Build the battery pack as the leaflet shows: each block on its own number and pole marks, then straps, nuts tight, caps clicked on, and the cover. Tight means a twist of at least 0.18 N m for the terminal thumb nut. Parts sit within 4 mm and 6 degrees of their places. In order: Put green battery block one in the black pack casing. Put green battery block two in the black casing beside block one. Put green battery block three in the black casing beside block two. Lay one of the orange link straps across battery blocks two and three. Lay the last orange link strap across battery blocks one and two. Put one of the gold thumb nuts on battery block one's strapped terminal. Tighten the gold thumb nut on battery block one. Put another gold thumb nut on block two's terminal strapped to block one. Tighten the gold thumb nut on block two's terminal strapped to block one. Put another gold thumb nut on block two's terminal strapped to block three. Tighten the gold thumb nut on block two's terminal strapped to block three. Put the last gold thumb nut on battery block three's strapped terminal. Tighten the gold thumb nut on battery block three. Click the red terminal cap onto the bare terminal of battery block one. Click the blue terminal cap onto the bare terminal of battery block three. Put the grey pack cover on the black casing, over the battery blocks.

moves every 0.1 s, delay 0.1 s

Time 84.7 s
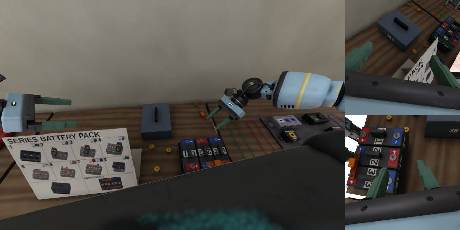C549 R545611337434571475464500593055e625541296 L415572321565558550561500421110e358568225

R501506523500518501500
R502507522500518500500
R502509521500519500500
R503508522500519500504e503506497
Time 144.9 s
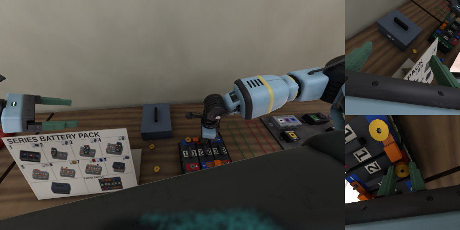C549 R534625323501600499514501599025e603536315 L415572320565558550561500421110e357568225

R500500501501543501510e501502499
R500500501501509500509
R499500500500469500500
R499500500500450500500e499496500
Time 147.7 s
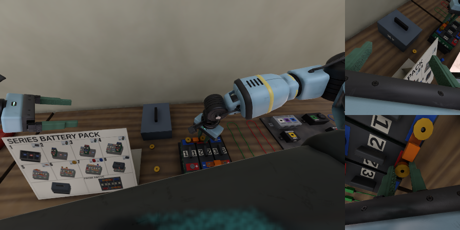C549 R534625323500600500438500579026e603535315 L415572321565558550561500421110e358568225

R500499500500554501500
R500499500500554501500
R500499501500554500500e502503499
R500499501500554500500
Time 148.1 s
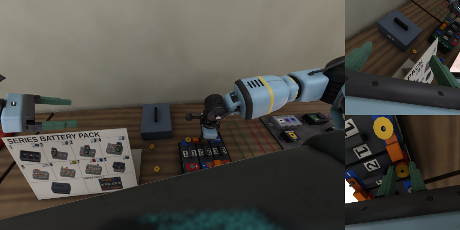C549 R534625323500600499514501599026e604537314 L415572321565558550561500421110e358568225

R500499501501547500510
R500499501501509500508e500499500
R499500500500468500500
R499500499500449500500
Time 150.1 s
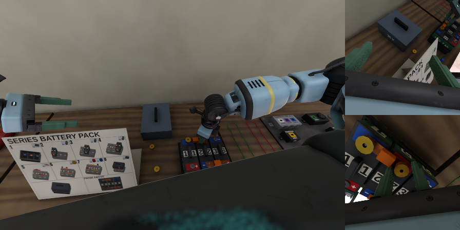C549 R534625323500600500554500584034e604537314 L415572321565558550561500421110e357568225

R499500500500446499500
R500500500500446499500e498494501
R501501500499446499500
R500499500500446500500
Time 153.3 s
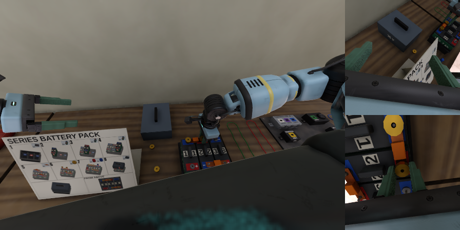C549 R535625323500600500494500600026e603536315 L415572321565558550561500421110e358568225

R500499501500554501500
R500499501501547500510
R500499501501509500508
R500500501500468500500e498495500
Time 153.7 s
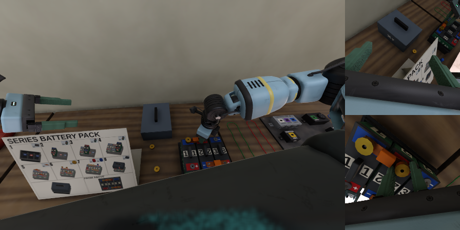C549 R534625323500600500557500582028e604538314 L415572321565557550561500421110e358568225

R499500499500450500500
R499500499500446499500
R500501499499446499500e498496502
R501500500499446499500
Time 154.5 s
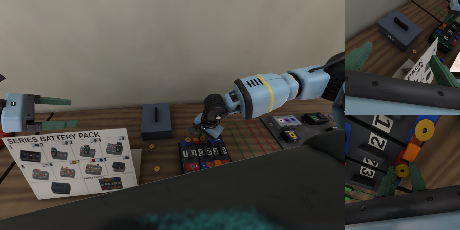C549 R534625323500600500429500570026e603535315 L415572321565558550561500421110e357568225

R500500500500550500500e501503500
R500500500500553501500
R500500500500554501500
R500500501500554501500e502503499
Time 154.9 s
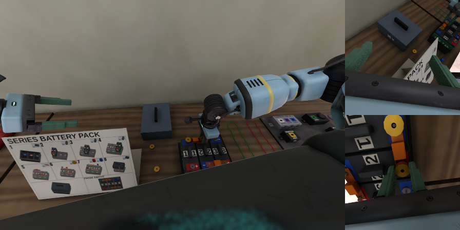C549 R534625323500600500494501600025e603536315 L415572321565558550561500421110e358568225

R500500501501554501500
R500500501501547500510
R500500501500510500509
R500500500500468500500e498496500
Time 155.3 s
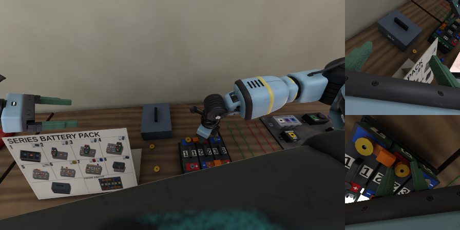C549 R535625324501600500559500581035e604538314 L415572321565558550561500421110e357568225

R499500499500449500500
R499500500500446500500
R500501500500446499500e498495502
R501500500500446499500
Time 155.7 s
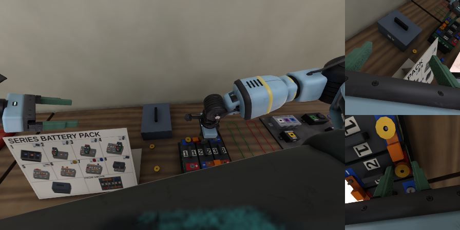C549 R534625324500600500489500599034e604537315 L415572321565558550561500421110e358568225

R500499500500446500500
R500499500500454500482e498495500
R500500500500491500500
R500500500500531500500
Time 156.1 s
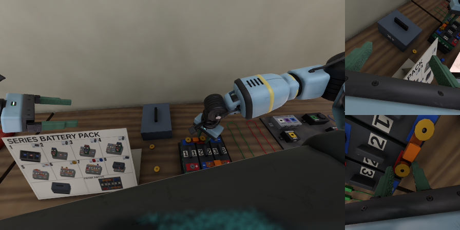C549 R534625324500600500429500570028e603535315 L415572321565558550561500421110e357568225

R499500500500550501500e500504500
R499500500500554501500
R499500500500555501500
R499500500500554501500e502504499
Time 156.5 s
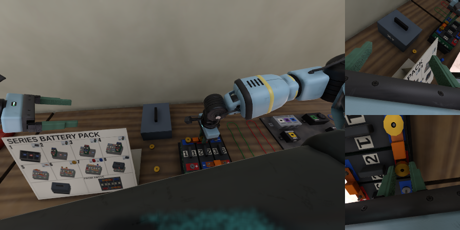C549 R534625323500600500494500600026e603536315 L415572321565558550561500421110e357568225

R499500501501554501500
R499500501501547501510
R499500501500509500508
R500501500500469500500e498496501
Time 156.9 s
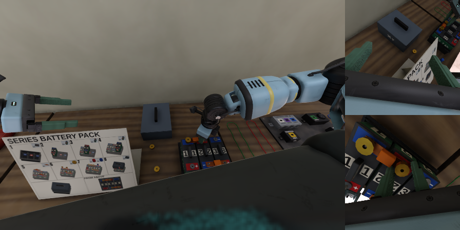C549 R535625324500600500559500581035e604538314 L415572321565558550561500421110e357568225

R499500500500449500500
R500500500500446500500
R500500500500446500500e498495500
R501500500500446499500
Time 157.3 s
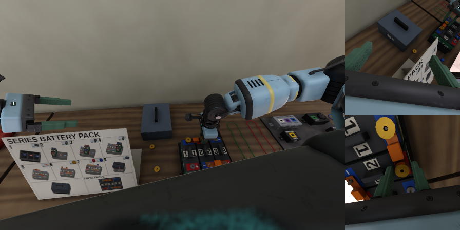C549 R534625323500600500489500599034e604536314 L415571320565558550561500421110e358568225

R500499500500446499500
R500501500500454499483e498496501
R500500500500491500500
R500500500500531501500
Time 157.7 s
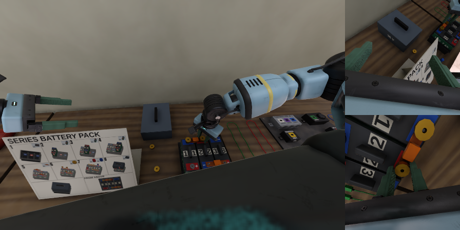C549 R534625324500600500430500571029e602535315 L415572321565558550561500421110e358568225

R500500500500550501500e502503499
R500500500500550501500
R500500500500532500500
R500500501500512500500
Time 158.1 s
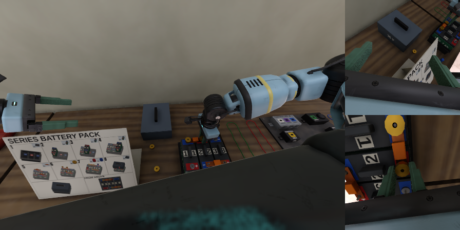C549 R534625324500600500481500598025e603536315 L415572321565557550561500421110e358568225

hold
hold
R500500501501522500500
R500500501501545500500e501502500
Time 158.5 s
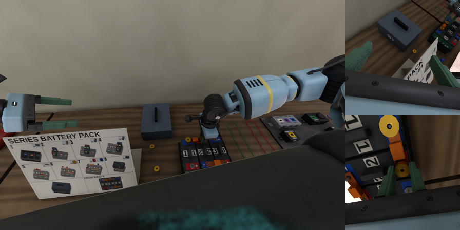C549 R534625324500600500496500600025e603536315 L415572321565558550561500421110e358568225

R500500501501553501500
R500500501501546501510
R500500501500509500509e500499500
R500500500500468500500
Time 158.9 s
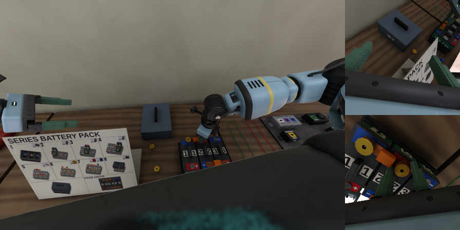C549 R535625324500600500559500581035e604538314 L415572321565558550561500421110e357568225

R499500500500449500500
R500500499500446499500e498495501
R500500500500446499500
R500500500500446500500e497494501
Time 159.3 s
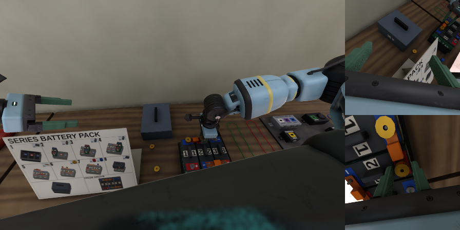C549 R534625324500600500489500599034e603537315 L415572321565558550561500421110e358568225

R500500500500447500500
R500499500500454500482
R500500500500491500500
R500500500500531500500e500501500
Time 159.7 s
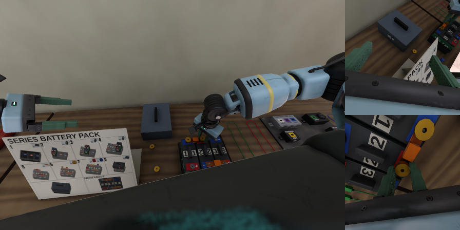C549 R534625323500600500429500570026e603535315 L415572321565558550561500421110e358568225

R500500500500550500500
R500500500500554500500
R500500500500555501500e502503499
R500500501500554501500
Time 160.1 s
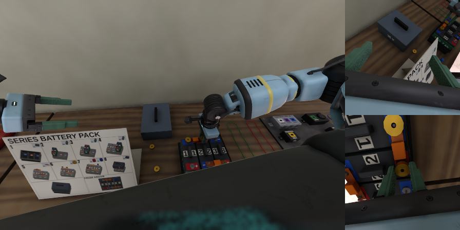C549 R534625323500600500494500600026e603536315 L415572321565558550561500421110e358568225

R500500501500553500500
R500500501501546500510
R500500501501509500508e500499500
R500500501500469500500
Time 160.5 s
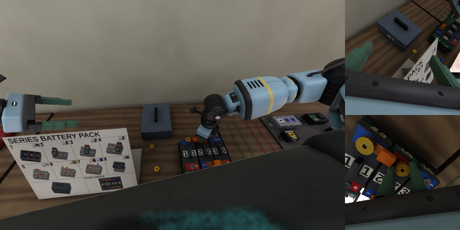C549 R535625324500600500558500581033e604538315 L415572321565558550561500421110e358568225

R499500499500450500500
R500500499500446499500e497495501
R500500500500446499500
R500500500500446500500e497494501
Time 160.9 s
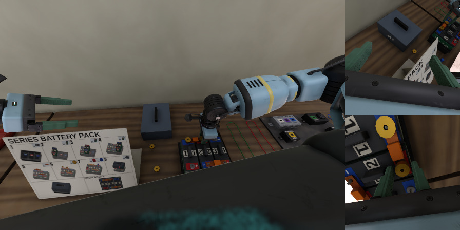C549 R534625324500600500489500599034e603537315 L415572321565557550561500421110e357568225

R500501500499446500500
R500500500500454499483
R500499501500491500500
R500500500500531500500e500501500
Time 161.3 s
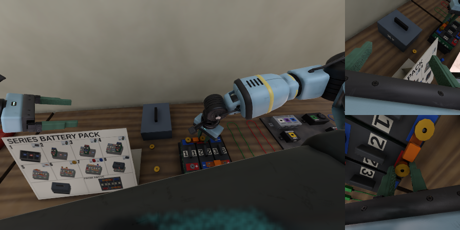C549 R534625323500600500429500570026e603535315 L415572321565558550561500421110e358568225

R500500500500551500500
R500500500500554501500
R500500500500554501500e502503499
R500500501500554500500
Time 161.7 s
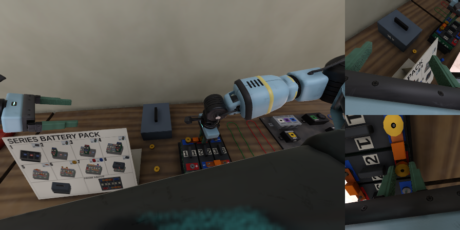C549 R534625323500600500494500600026e603536315 L415572321565558550561500421110e358568225

R500499501500554500500
R500499501501546501510
R500499501501509500508e500499500
R499500500500469500500
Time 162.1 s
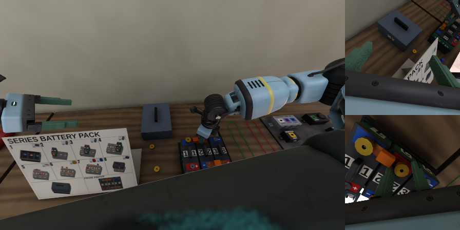C549 R535625324500600500557500582034e604538314 L415572321565558550561500421110e358568225

R499500499500449499500e497495501
R500500499500446499500
R500500500499446500500e498495501
R501501500499446499500
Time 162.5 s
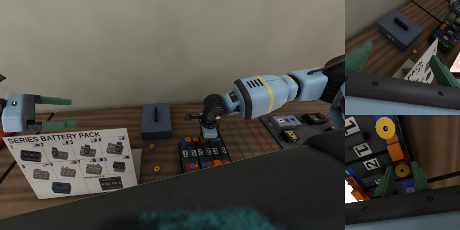C549 R534625324500600500489500599034e603536315 L415572321565557550561500421110e358568225

R500500500500446499500
R500499500500453500466e498495500
R500500500500488500500
R500500500500525500500
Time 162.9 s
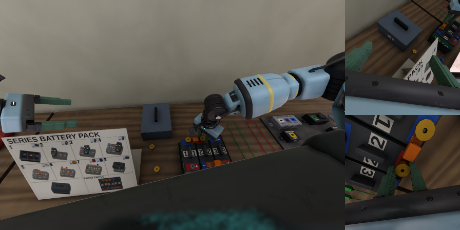C549 R534625323500600500430500571027e603534315 L415571320565558550561500421110e358568225

R500500500500542501500
R500500500500545501500e501502499
R500500500500545500500
R500500500500542500500
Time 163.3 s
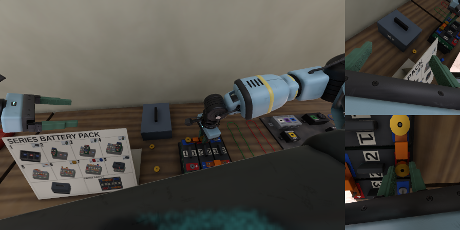C549 R534625323500600500480500598026e603536315 L415572321565557550561500421110e357568225

R500500501500528500500
hold
R500500501501502500500
hold
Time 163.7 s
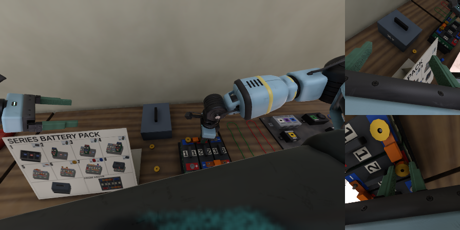C549 R534625323500600499512501599026e603537315 L415572321565558550561500421110e357568225

hold
R500500501501510500500
R500500501501519501500
R500500501500514501500
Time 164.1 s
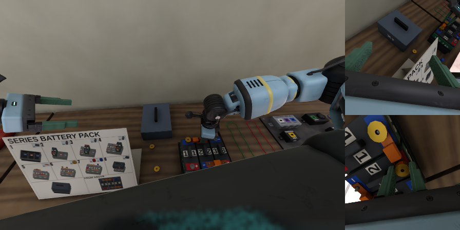C549 R534625323500600500518500598026e603537315 L415572321565558550561500421110e358568225

R500500501500506500500
hold
hold
R500500501501501500510
R500500501501501500509
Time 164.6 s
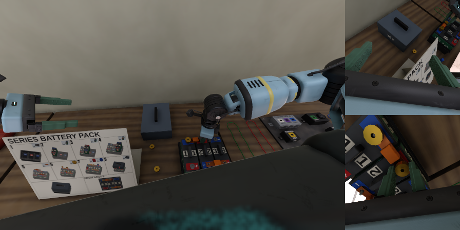C549 R534625323500600499529501596025e604538315 L415572321565558550561500421110e358568225

hold
hold
R500497499
R500483499e501488498
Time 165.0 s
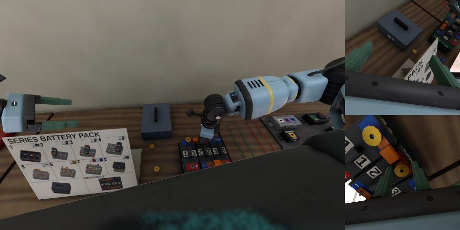C549 R534625324500600500530500595034e604538314 L415572321565558550561500421110e358568225

R500471499
R500478500
hold
hold
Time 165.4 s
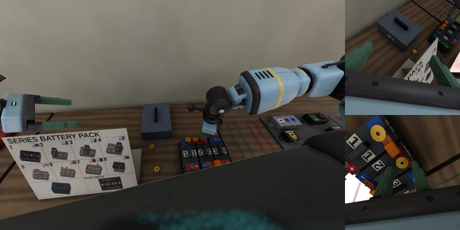C549 R534616323500600501530499595034e606533313 L415572321565557550561500421110e358568225

hold
B499501500
B493504500
B480510500
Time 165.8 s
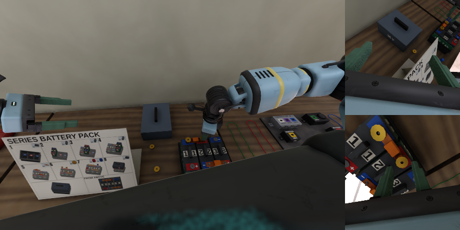C549 R534617323500600500530500595034e605533313 L415572321565558550561500421110e357568224

R499499497500500500500 B467517500
B456522500
B451525500
R500499499 B450525501
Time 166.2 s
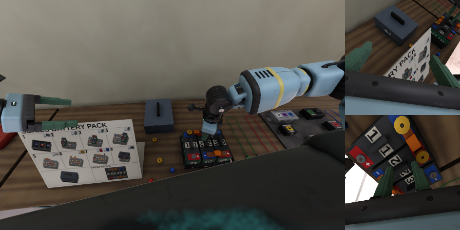C550 R534617323500600500530500595034e604533309 L415572320565558550561500421110e357568221

B454523501
B463519500
B475513499
B488506500
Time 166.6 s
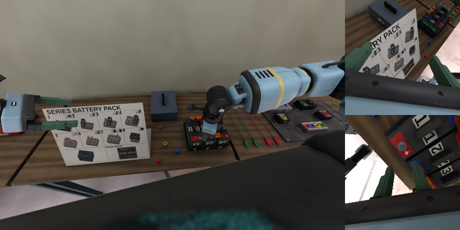C549 R534616324500600500530500595034e606533314 L415571321565557550561500421110e358568226

hold
hold
hold
hold
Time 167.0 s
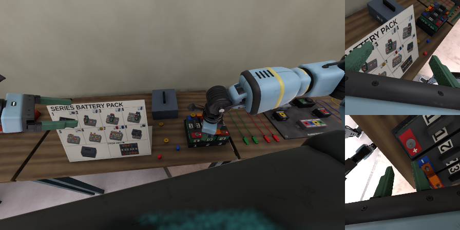C549 R534616323500600500530500595034e606533313 L415572321565557550561500421110e358568225

hold
hold
hold
R487496504500493500503
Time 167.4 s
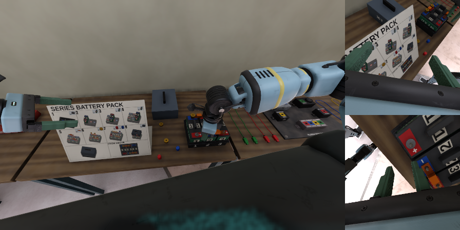C549 R534616323500600500530500595034e606533313 L415572321565557550561500421110e358568225

R474492506500485500508
R469494507500482500500
R469499508500482500513
R469503508500482500500
